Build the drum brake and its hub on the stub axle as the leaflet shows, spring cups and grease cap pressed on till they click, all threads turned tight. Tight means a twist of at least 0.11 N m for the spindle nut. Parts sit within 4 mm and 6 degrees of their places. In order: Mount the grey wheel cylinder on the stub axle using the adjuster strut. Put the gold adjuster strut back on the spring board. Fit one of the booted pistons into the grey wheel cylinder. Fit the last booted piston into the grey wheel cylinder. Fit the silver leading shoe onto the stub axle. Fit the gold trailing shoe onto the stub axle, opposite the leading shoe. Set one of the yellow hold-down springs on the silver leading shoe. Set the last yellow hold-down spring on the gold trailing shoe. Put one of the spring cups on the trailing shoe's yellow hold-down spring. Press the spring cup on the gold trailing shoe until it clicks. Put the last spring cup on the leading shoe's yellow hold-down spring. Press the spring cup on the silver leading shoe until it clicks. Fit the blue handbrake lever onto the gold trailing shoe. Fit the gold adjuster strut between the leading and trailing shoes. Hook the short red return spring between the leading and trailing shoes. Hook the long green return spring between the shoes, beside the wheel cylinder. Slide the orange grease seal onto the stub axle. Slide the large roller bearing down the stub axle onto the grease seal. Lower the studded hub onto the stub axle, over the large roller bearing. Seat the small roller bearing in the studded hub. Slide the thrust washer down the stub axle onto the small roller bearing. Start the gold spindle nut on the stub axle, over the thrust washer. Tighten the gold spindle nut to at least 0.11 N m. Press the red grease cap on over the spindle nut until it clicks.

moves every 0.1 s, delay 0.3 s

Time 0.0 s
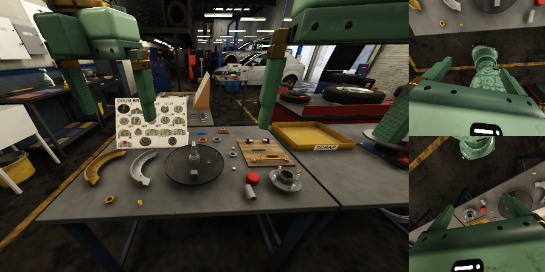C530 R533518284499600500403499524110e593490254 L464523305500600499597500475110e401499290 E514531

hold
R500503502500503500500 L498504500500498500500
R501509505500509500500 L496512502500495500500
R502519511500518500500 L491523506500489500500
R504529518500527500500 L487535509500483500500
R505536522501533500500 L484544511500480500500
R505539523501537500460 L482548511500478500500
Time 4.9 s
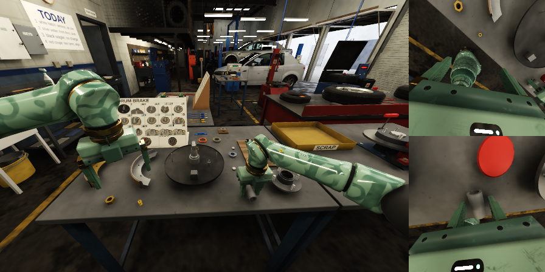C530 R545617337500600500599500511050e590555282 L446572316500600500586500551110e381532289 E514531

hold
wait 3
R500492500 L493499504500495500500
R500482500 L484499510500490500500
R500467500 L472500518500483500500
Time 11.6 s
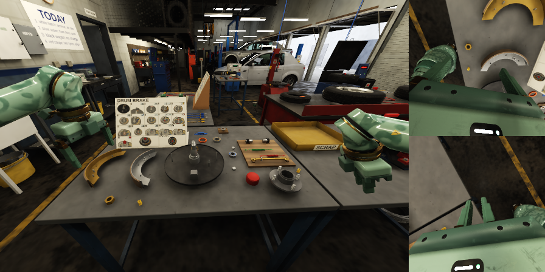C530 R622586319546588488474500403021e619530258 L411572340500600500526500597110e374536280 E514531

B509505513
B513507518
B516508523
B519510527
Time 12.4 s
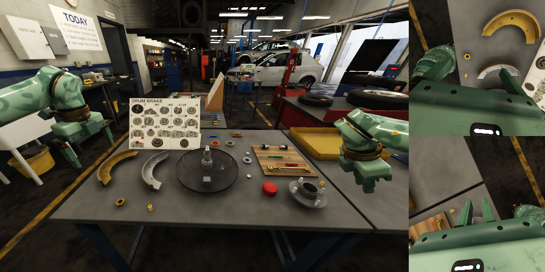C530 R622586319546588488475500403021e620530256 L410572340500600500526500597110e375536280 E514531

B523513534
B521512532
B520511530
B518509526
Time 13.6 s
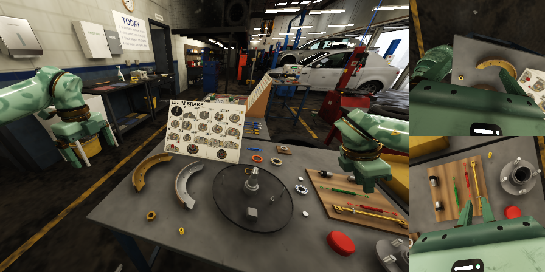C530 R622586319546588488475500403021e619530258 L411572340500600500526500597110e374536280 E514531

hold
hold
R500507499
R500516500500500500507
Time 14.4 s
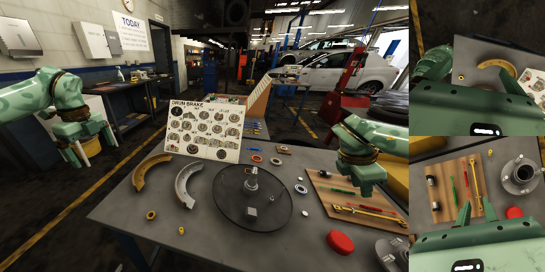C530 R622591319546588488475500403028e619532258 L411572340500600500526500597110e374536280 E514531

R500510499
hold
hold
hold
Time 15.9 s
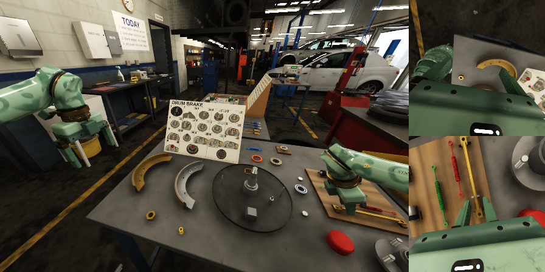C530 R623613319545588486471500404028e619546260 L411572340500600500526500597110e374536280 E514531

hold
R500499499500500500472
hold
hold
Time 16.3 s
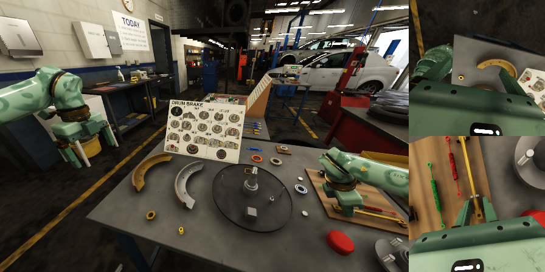C530 R623616319545588486471500404028e619548260 L411572340500600500526500597110e374536280 E514531

hold
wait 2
R500491500
R500483500
R500478499
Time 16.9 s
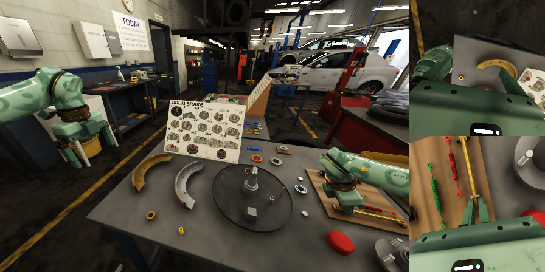C530 R623616319545588486471500404009e619548260 L411572340500600500526500597110e374536280 E514531

R500476499
R500470500
R500464500
R500461499
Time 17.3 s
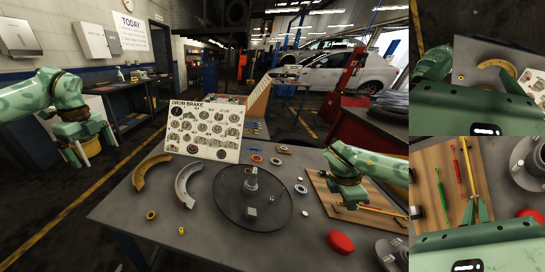C530 R623608319544589487471500404009e620544260 L411572340500600500526500597110e374536280 E514531

R500461499
R500462500
R500463500
R500471500
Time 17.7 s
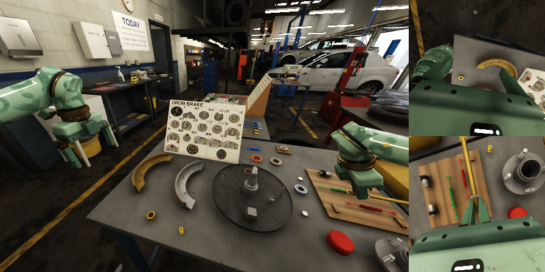C530 R623593319544589487471500404009e620536258 L411572340500600500526500597110e374536280 E514531

R501481500
R501491499
R500497499500500499500
hold
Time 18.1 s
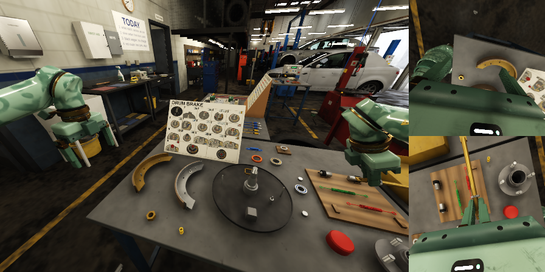C530 R623579319544589487472500404009e619527257 L411572340500600500526500597110e374536280 E514531

hold
hold
hold
hold
R497499497500495500500
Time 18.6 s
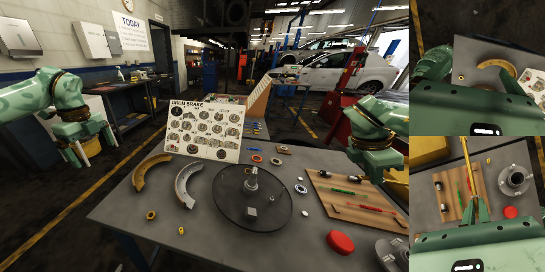C530 R623578319545589487472500404009e618526257 L411572340500600500526500597110e374536280 E514531

R494497494500489500500
R490495490500481500500
R485494487499473500500
R483494485499469500500
R482494484499467500500
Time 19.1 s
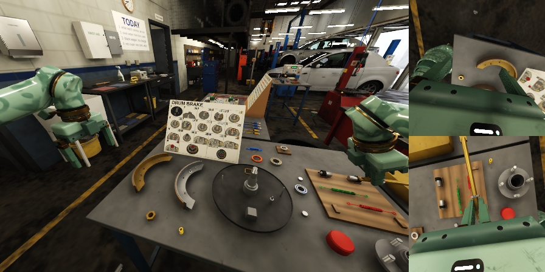C530 R621577317546589492484500401009e620526255 L410572340500600500526500597110e374536280 E514531

R481494483499466500500
R480493483499466500500
R480493483499467501500
R479494483499467501500
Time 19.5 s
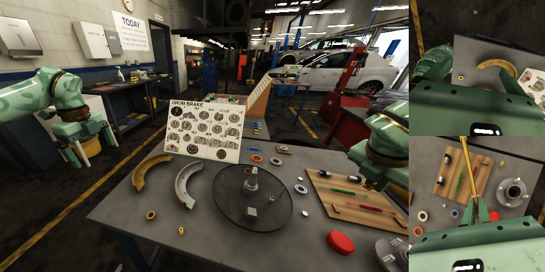C530 R614575311545588515532500405009e627525244 L411572340500600500526500597110e374536280 E514531

R479494483500467500500
R479493483500466500500
R479493482499466501500
R479494482500467501500
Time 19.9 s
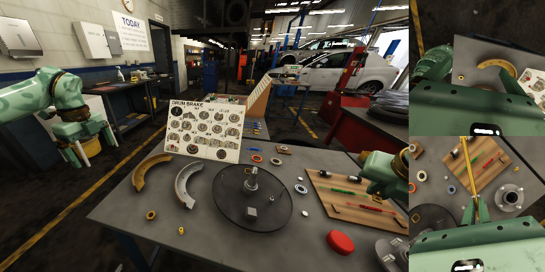C530 R605573303532588534575499434009e632528231 L411572340500600500526500597110e374536280 E514531

R479494482500468501500
R481494483499470501500
R485495487500478501500
R491497492500486500500
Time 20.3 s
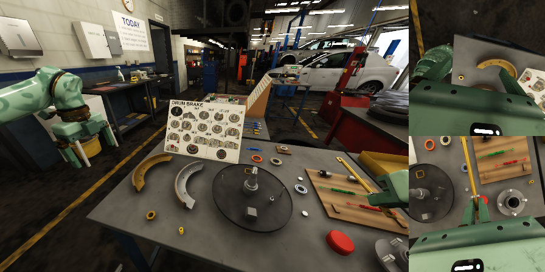C530 R595570296510588546598499479009e635532218 L411572340500600500526500597110e374536280 E514531

R496498496500493500500
hold
hold
hold
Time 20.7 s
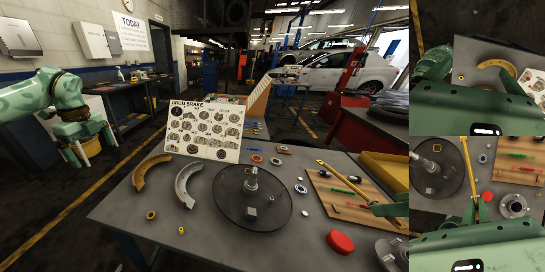C530 R590568291496589546600499510009e636535211 L411572340500600500526500597110e374536280 E514531

B500502500
B499505500
B499509500
B499513500
B498516500
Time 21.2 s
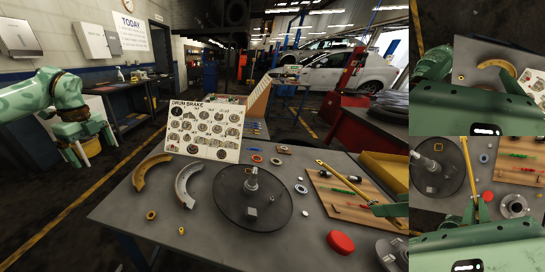C530 R589568291496588546600500510009e636535211 L410572340500600500526500597110e374536280 E514531

B497520500
R499499499 B497524500
B497527500
B496530500
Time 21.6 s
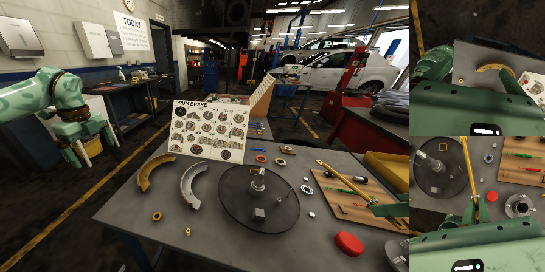C530 R589568291496589546600500510009e637535211 L410572340500600500526500597110e375536280 E514531

B495533500
B495536500
B495539500
B495541500
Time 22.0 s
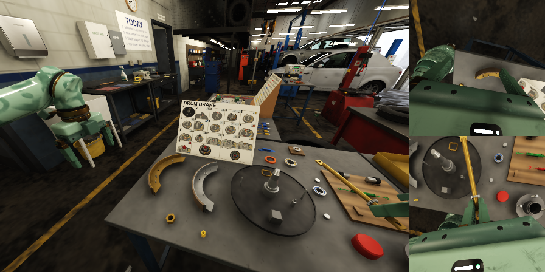C530 R589568291496589546600499510009e638535211 L410572340500600500526500597110e376536280 E514531

B495544500
B494547500
B494549500
B493550500
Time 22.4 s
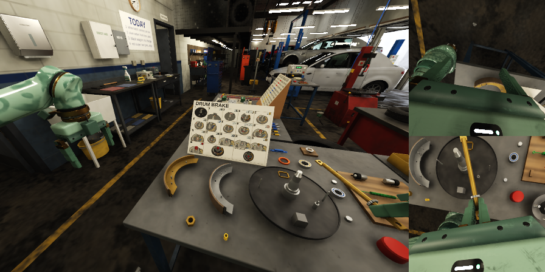C530 R589568291496589546600500510009e638535211 L410572340500600500526500597110e376536280 E514531

B493551500
B493554500
B493554500
B493555500
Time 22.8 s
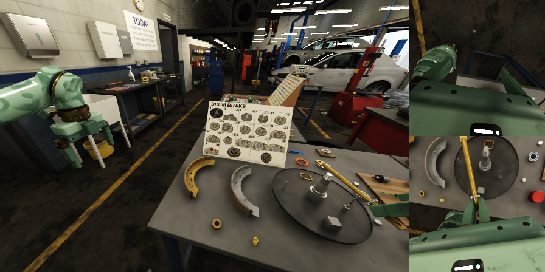C530 R589568291496589546600499510009e639535211 L410572340500600500526500597110e377536280 E514531

B493556500
B493556500
B493556500
B493557500
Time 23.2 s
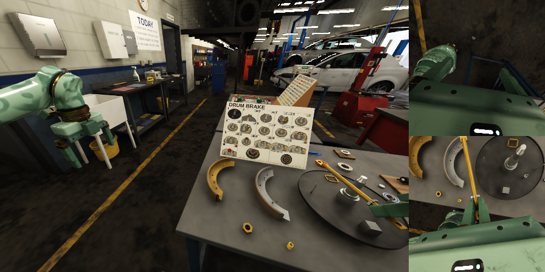C530 R589568291496589546600499510009e639535211 L411572340500600500526500597110e377536280 E514531

B493555500
B493555500
B493554500
B493553500
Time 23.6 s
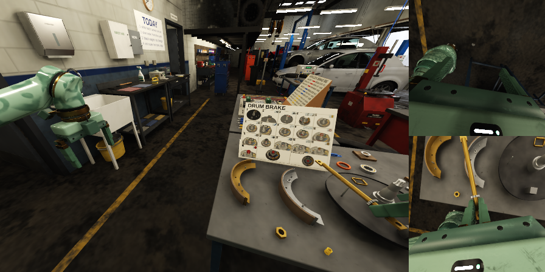C530 R590568291496589546600499510009e639535211 L411572340500600500526500597110e377536280 E514531

B493552500
B494549500
B494549500
B494547500
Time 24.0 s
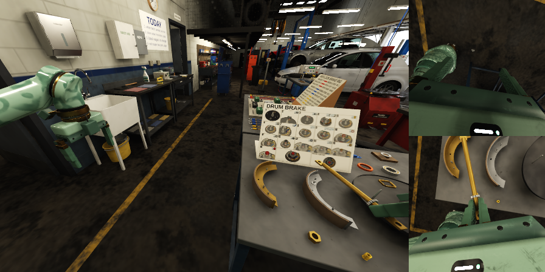C530 R589568291496589546600499510009e639535211 L411572340500600500526500597110e377536280 E514531

B494544500
B494542500
B495539500
B496536500
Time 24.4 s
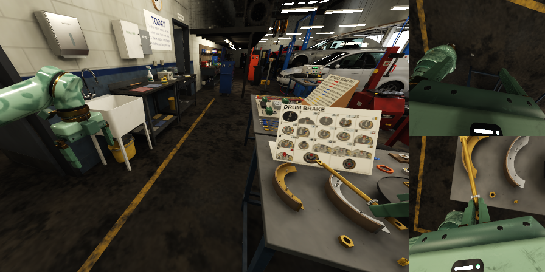C530 R589568291496589546600499510009e639535211 L411572340500600500526500597110e377536280 E514531

B496533500
B496531500
B496527500
B497523500
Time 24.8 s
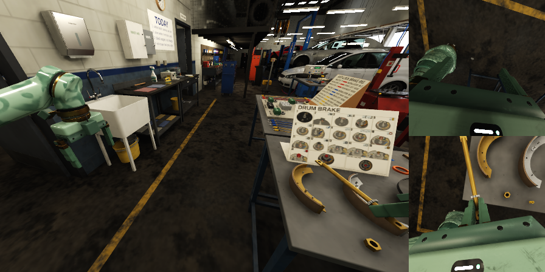C530 R589568291496589546600499510009e638535211 L411572340500600500526500597110e376536280 E514531

B498520500
B498516500
B498513500
B499509500
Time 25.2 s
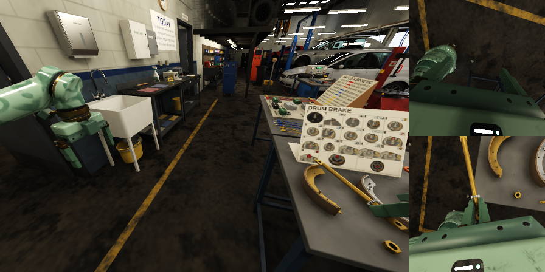C530 R590568291496589546600499510009e637535211 L411572340500600500526500597110e375536280 E514531

B499505500
B500503500
B502506497
B505513491
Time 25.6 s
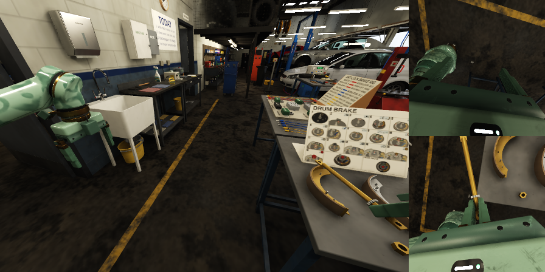C530 R590568291496589546600499510009e637535211 L411572340500600500526500597110e375536280 E514531

B508521485
B511529479
B514537474
B517544469
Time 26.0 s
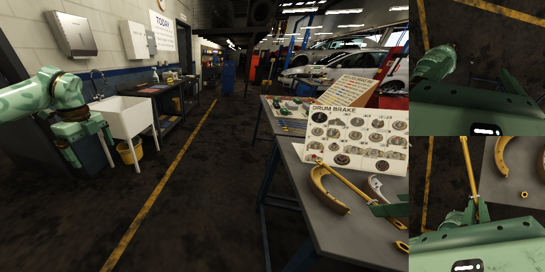C530 R589568291496588546600500510009e637535211 L410572340500600500526500597110e374536279 E514531

B520549465
B522554462
B523558460
B524562457
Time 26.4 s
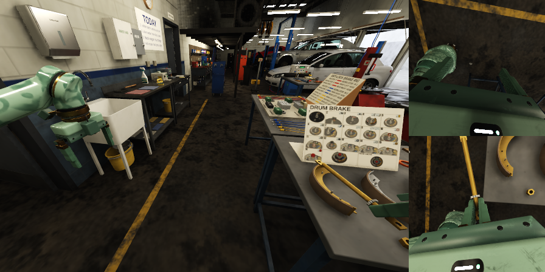C530 R589568291496588546600500510009e638535212 L410572340500600500526500597110e375536277 E514531

B525563456
B526563456
B526563456
B524561457
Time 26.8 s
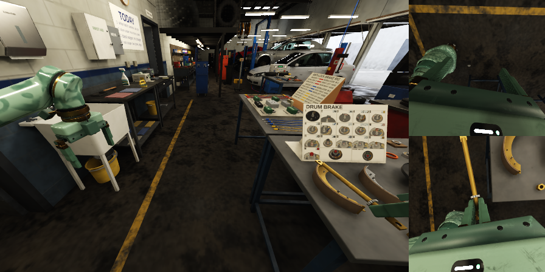C530 R589568291496588546600499510009e639535211 L411572340500600500526500597110e376536276 E514531

B523559458
B522554462
B520550465
B517545469
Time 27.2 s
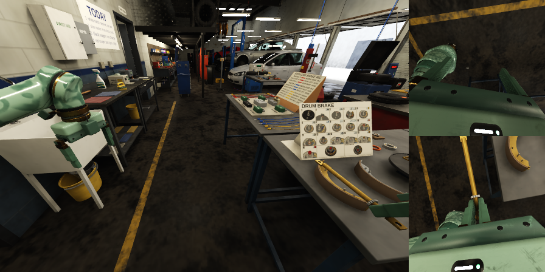C530 R589568291496589546600499510009e639535211 L411572340500600500526500597110e376536276 E514531

B515538474
B512530479
B509523484
B505515490
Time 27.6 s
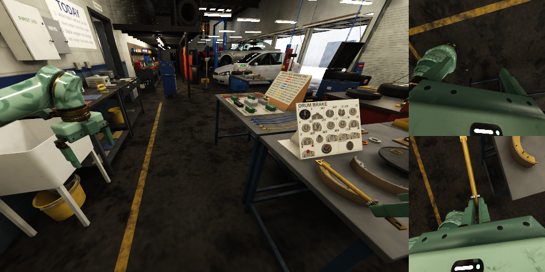C530 R590568291496589546600499510009e638535211 L411572340500600500526500597110e375536278 E514531

B502507495
hold
hold
hold
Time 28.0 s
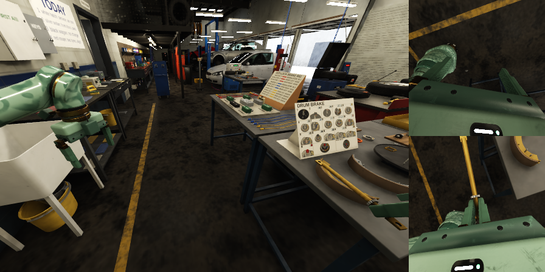C530 R590568291496589546600499510009e637535211 L411572340500600500526500597110e375536279 E514531

hold
hold
hold
R492508503498493503500
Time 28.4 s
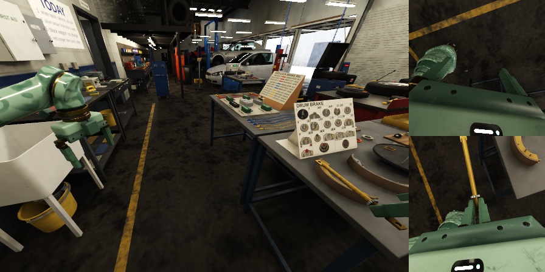C530 R589568291496589546600499510009e636535211 L411572340500600500526500597110e374536280 E514531

R484516507496487507500
R481519509496486508500
R480519509497486509500
R480519509498486510500
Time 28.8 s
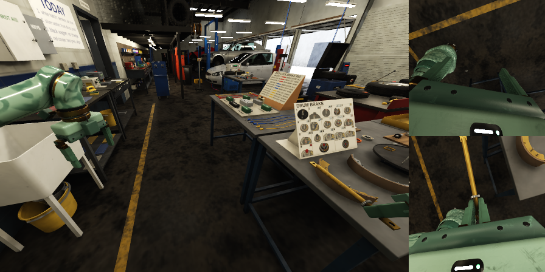C530 R587571292490589543599503517009e636536212 L411572340500600500526500597110e374536280 E514531

R480520510499486512500
R479521511500488513500
R479522512501489514500
R478523513502490514500
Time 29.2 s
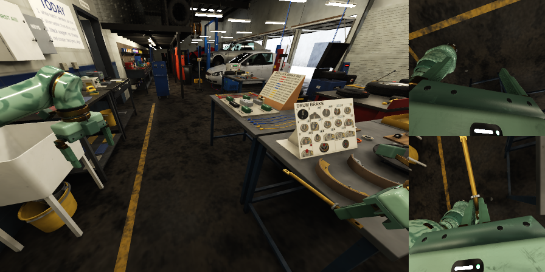C530 R578580296469589534591518537009e636537218 L411572340500600500526500597110e374536280 E514531

R480524514504493515500
R482525515505495515500
R485526516505497514500e497515513
R487529517505500512500
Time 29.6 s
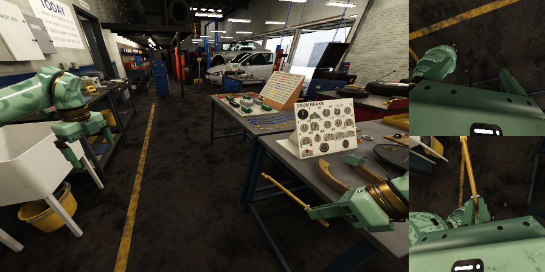C530 R569590302446579528578535552009e635542224 L411572340500600500526500597110e374536280 E514531

R490531517506503511500
R493533516506505510500
R497536515506506508500 L503502501500499500500
R500541514506508506500 L520518508500491498500
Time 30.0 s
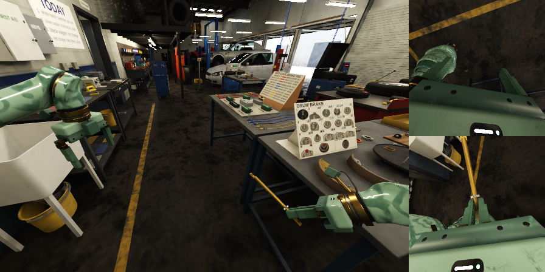C530 R562602309431565532569545557009e634549230 L411572340500600500526500597110e374536280 E514531

R503545512506510505500 L538535515501483496500
R506548508504511502500 L546543518501480495500
R508550504503512500500 L548544519501479494500
R508549500502512498500 L547543519501479494500
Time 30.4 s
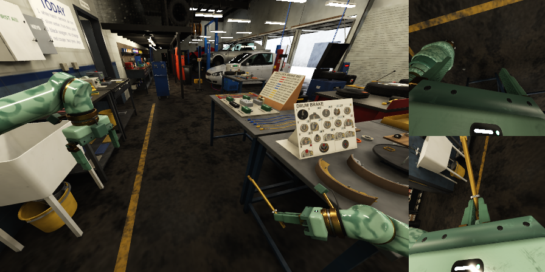C530 R562619316428554544569549554009e632561233 L417578343502600500517500599110e375537282 E514531

R509550496501512497500 L548544518501479494500
R511550492500511496500 L548543514502479494500
R512551487500510494500 L548543509502480494500
R513549483499510493500 L547541502500484494500
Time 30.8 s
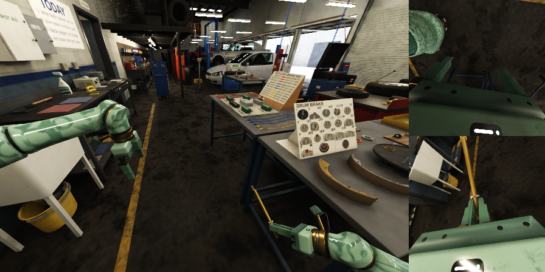C530 R565641318437553557578547543009e628575232 L437597351509600502485499599110e383543293 E514531

R513549480498510492500 L548541495499488495500
R513548478497509491500 L548540487498493495500
R513546474496508490500 L547539481497497495500
R515543471496507489500 L548538475497499495500
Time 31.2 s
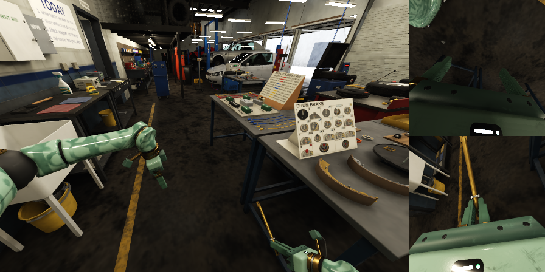C530 R570663312451558565587540529009e623586227 L458616354516599505460502591110e394553302 E514531

R515541471495505488500 L547537471497500496500
R516540468494504487500 L547538469496500496500
R516537466493504487500 L547538470496499495500
R516536463492503486500 L548538469496499495500
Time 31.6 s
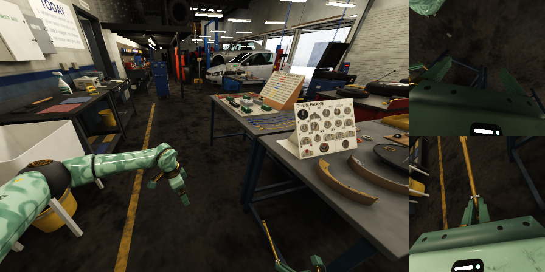C530 R576683301469569566595527517009e620591226 L479633345522598501456509589110e404564307 E514531

R516534461491502486500 L548537469497499496500
R515532459490501486500 L547537469497499496500
R513530456488500486500 L547538469496499495500
R510528454487500487500 L547538469496499495500
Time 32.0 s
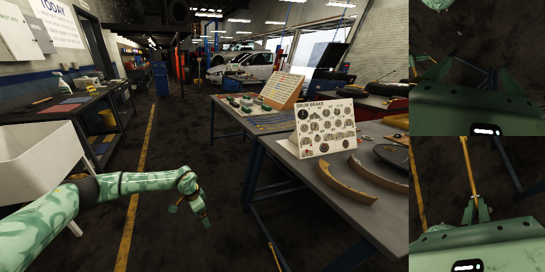C530 R583700286487580558599509509009e617594227 L500650331528596495455518588110e418577308 E514531

R507526454487499489500 L548538469497500496500
R503521458488499492500 L547537469497500496500
R499516464489499494500 L547537469497499496500
R502511469490498496500 L547537470497499495500
